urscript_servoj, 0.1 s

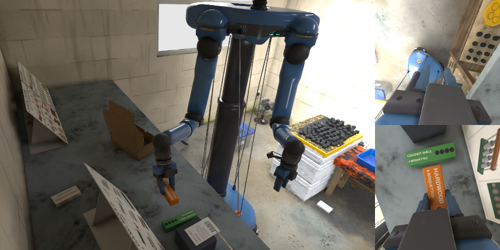R joints 30 8 96 15 -94 -55, 492 -387 924, 27 14 -95, 46 -89 0, 40. L joints -12 8 101 0 -109 44, 468 131 936, -1 0 -100, 53 -85 -1, 36. Torso joints 785. Base. Camera 1266 -394 1739, -85 8 -52, 4 100 8
servoj([0.5258, 0.1429, 1.6742, 0.2657, -1.6435, -0.9562]) # right
rq_move(148) # right
servoj([-0.2152, 0.1323, 1.7572, -0.0036, -1.8947, 0.7706]) # left
rq_move(157) # left
set_torso([0.785])
set_base([0.000, 0.000, 0.0000])

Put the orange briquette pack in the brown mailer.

servoj([0.5242, 0.1211, 1.7076, 0.2410, -1.6516, -0.8309]) # right
rq_move(175) # right
servoj([-0.2149, 0.1312, 1.7585, -0.0035, -1.8947, 0.7703]) # left
